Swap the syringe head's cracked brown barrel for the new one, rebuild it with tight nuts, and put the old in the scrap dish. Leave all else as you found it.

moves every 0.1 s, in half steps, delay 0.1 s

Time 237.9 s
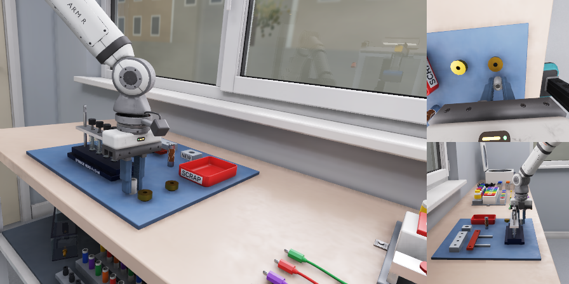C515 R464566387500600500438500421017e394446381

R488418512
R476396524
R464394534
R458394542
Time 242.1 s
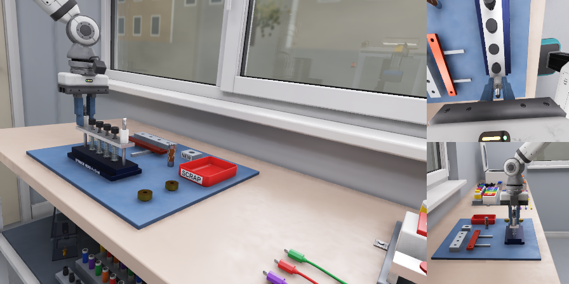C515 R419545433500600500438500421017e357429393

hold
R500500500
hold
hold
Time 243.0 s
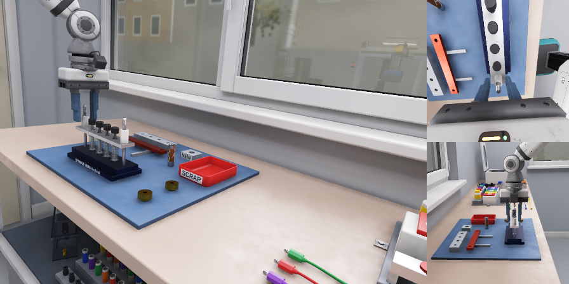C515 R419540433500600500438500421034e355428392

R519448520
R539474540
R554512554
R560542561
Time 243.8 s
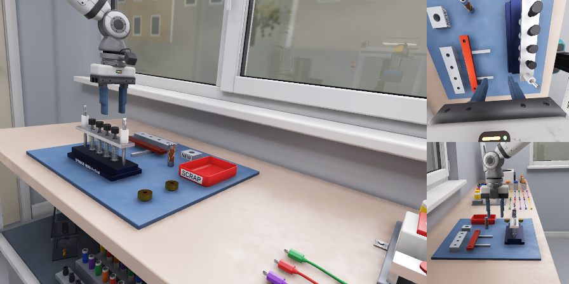C515 R434540449499600499438499421044e368435403

R555570557
R554568554
R546558548
R536544537
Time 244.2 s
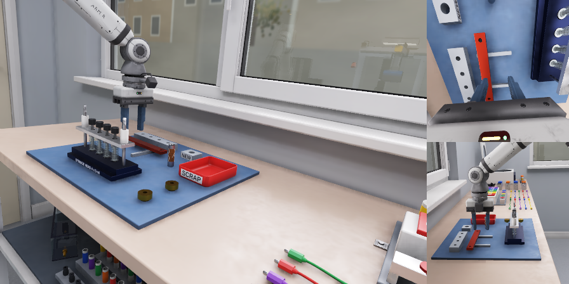C515 R445554460499600499438499421044e382446414

R519524520
R507508508
hold
R498498499
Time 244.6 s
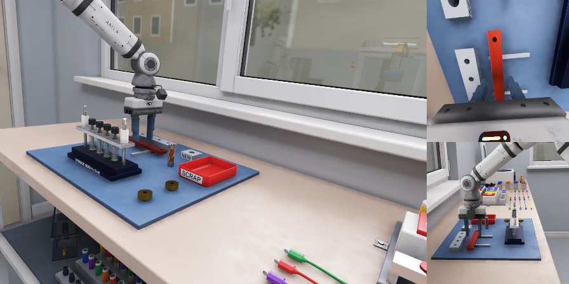C515 R450560465500600499438499421044e387452418

hold
R498510499
R500530500500502500500
R500538500
R500528500
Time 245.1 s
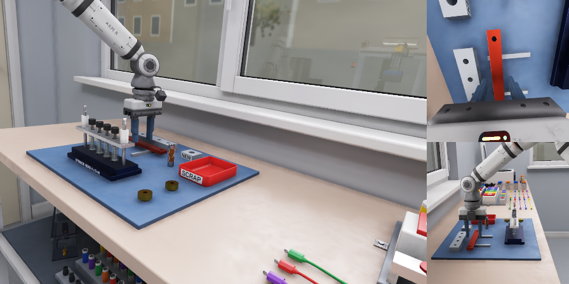C515 R450563465500600500438500422044e388452419

R500510500
R500502500
hold
R500500500501500498460
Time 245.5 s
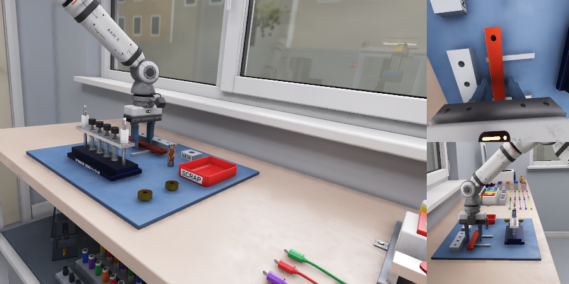C515 R450566465500600500438499422044e389454420

R500498500501500498460
R500498500500500500460
R501500498500500500460
hold
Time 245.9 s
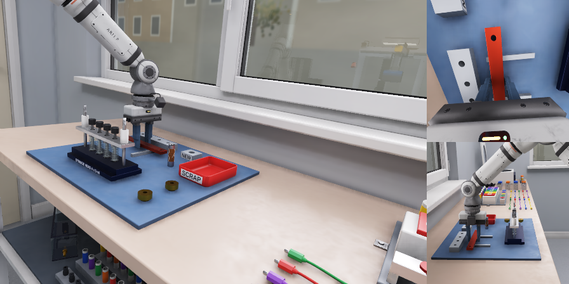C515 R450566465500600500438500422026e389454419

hold
R500500500
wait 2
R500496500
R499488497
R494464480
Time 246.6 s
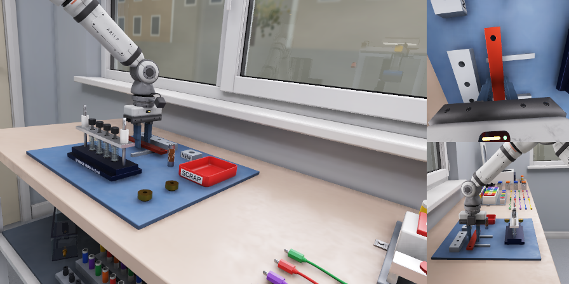C515 R450566465500600500438500422025e389454419

R486440458
R480426435
R477426423
R476428416499500502500
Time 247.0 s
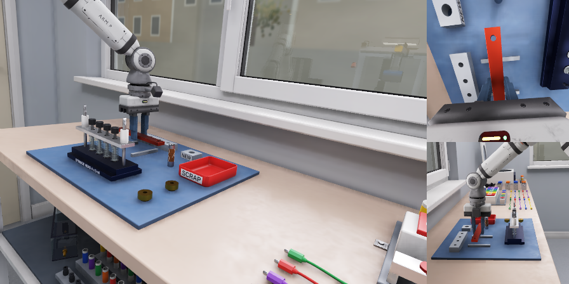C515 R448557458501600500438501422025e383446413

R476430416
R474430415
R474430415
R474430415500498500500
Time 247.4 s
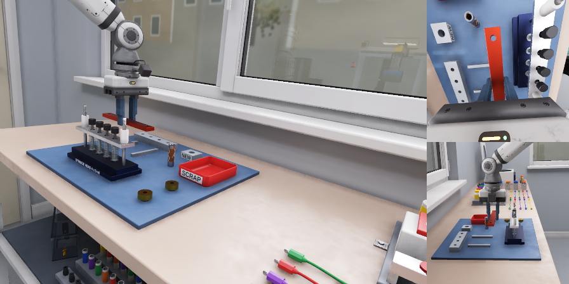C515 R443543441500600500438500422025e373436401

R476434416
R477458421
R480482433
R488500459
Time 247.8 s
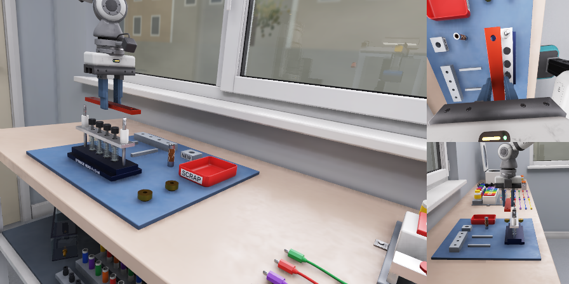C515 R438530425500600501438501421025e361430390

R496500485
hold
hold
hold
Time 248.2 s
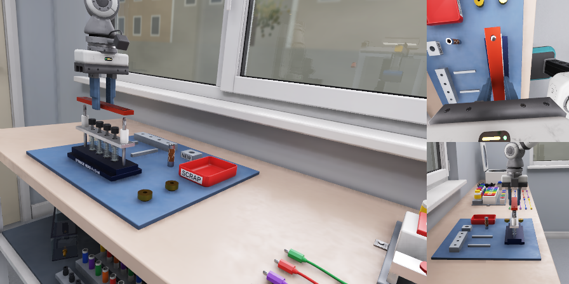C515 R436530420500600500438500421025e359429388

R500504500
R500508500
R498514499
R498516499
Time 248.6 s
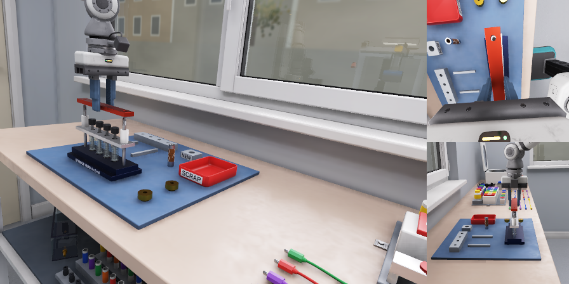C515 R436532420500600500438500421025e360429388

hold
R500504500
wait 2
R500516500
R500530500
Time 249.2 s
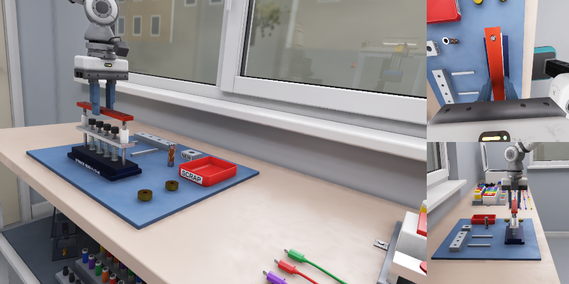C515 R436534420500600500438500421025e361429389

R500528500
hold
hold
hold
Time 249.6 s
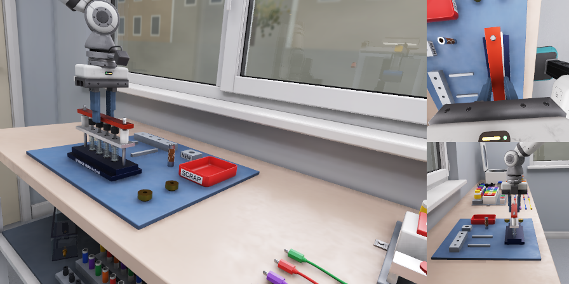C515 R436538420500600500438500421025e363430390

hold
R500504500
R500510500
R500510500
hold
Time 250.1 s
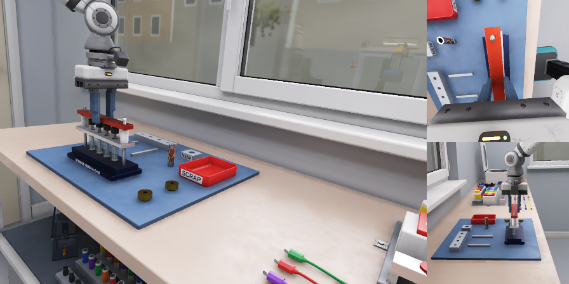C515 R436539420500600500438500421025e363430390

hold
hold
hold
hold
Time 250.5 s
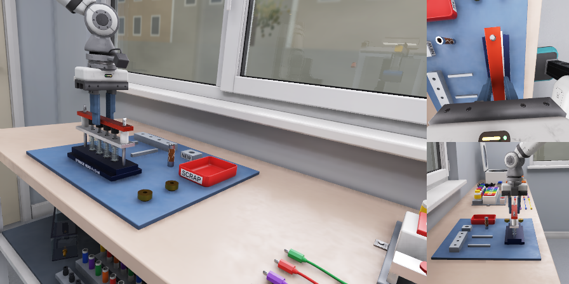C515 R436540420500600500438500421025e363430390

R500500500
hold
hold
R500502500500500500519
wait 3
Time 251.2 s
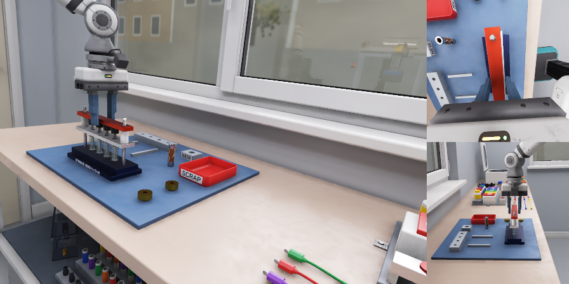C515 R436540420500600500438500421037e363430390

hold
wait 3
R500482500
R503466499500500500497
R524452487
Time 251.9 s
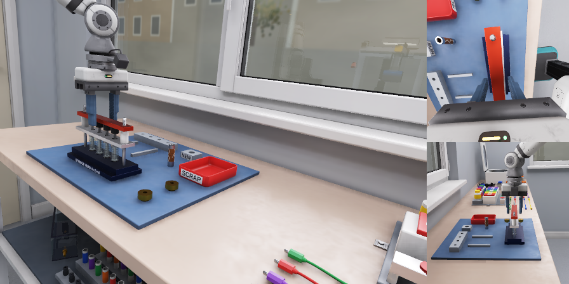C515 R436539420500600500438500421044e363430390

R550456473
R579468460
R590484454
R594500451
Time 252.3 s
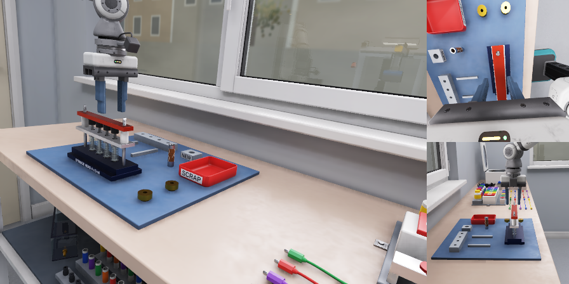C515 R445531415500600500438500421041e365431388

R588514453
R579542458
R570566464
R564582468
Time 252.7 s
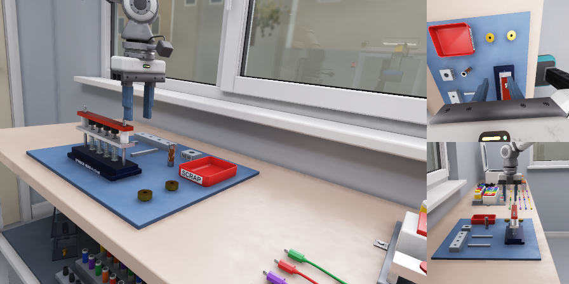C515 R463533406500600501438500421041e379437387

R562582467
R562582467
R561580469
R552570474
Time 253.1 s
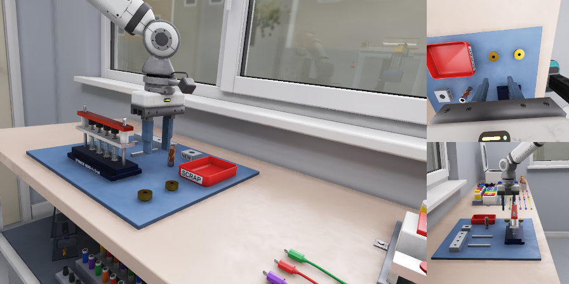C515 R475550399500600500438500421041e394447387

R541554478
R524530487
hold
hold
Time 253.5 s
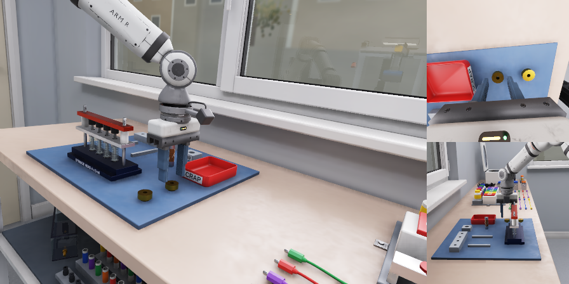C515 R484561395500600501438500421041e404455385

hold
hold
R500518500
R500534500
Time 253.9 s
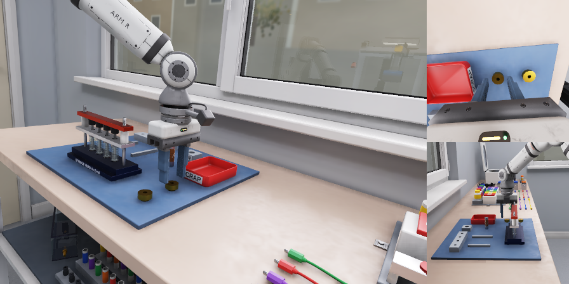C515 R484562395500600500438500421041e404455385

R500534500
R500516500
hold
hold
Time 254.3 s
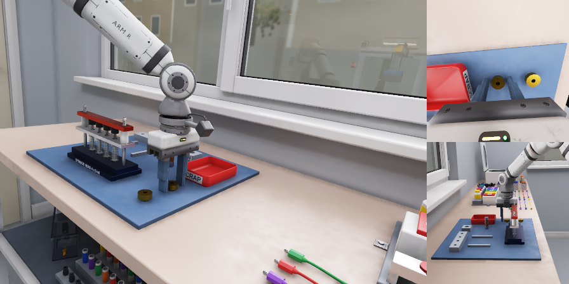C515 R484567395500600500438500421041e406458386

R500500500500500500460
hold
hold
hold
hold
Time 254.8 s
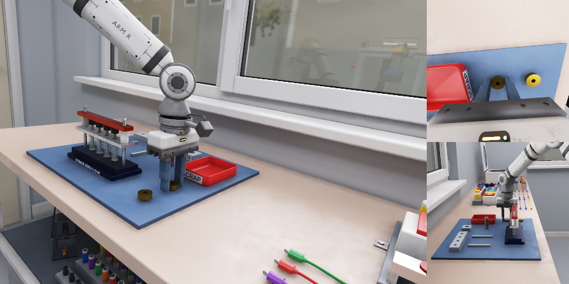C515 R484567395500600500438500421029e406458386

hold
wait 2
R489468504500494500500
R476436509500486500500
R455410516498474499500
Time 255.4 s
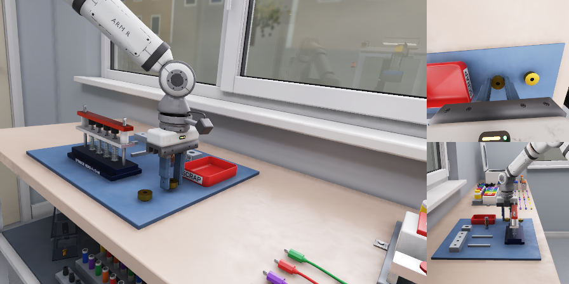C515 R483564396500600500440500420028e405457386

R437406521500464500500
R428404526500458500500
R426404527500456500500
R426406527499456502500
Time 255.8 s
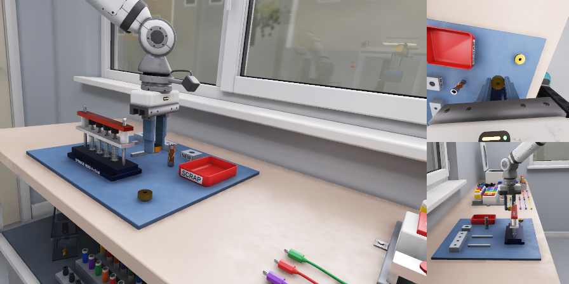C515 R471545400501600500462501408028e391444386

R427410528499456502500
R431436525499460502500
R441464521499466502500
R465488512499480502500
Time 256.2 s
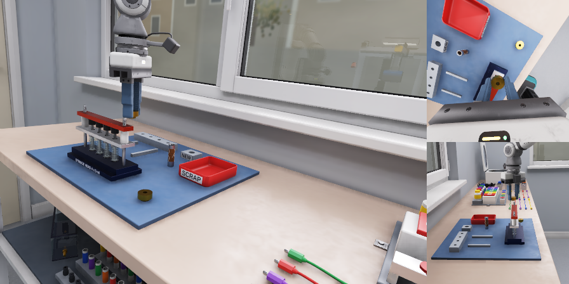C515 R456530405501600500490500401028e374434386

R487496505502492501500
R497500501
hold
hold
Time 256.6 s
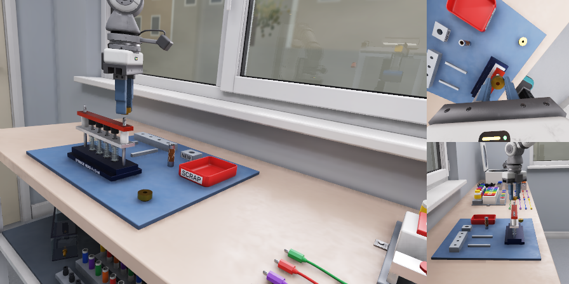C515 R453529406500600500496500400028e370432386

R500502500
R500506500
R500510500
R500512500
R500512500
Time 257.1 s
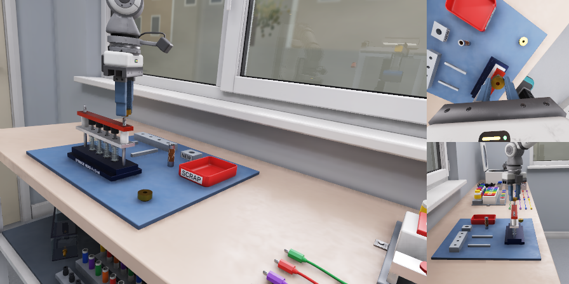C515 R453530406500600500496500400028e371433386

R500512500
R500512500
R500512500
R500512500
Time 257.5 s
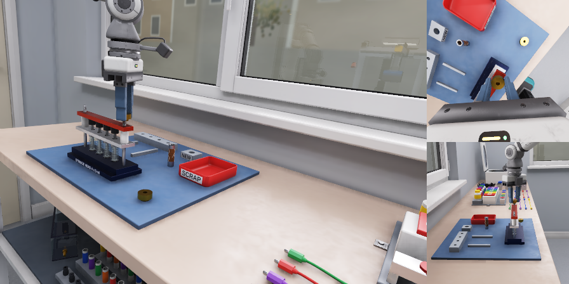C515 R453533406500600500496500400028e372433386

R500512500
R500510500
R500500500
hold
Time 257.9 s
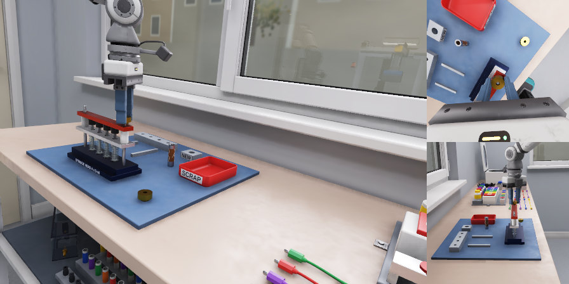C515 R454534406500600500496500400028e372433387

hold
hold
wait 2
R500500500500546500500
R500500500500590500500
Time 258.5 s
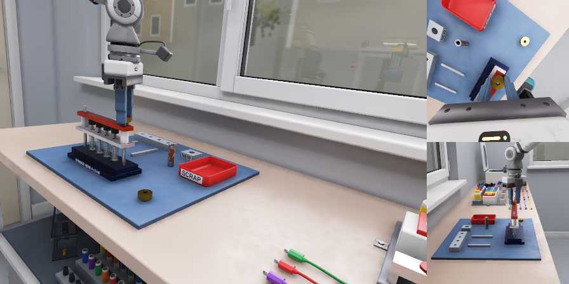C515 R454534406500600500494500400028e372433387

R500500500500616500500
R500500500502618501500
R500500500502620501500
R500500500502620501500
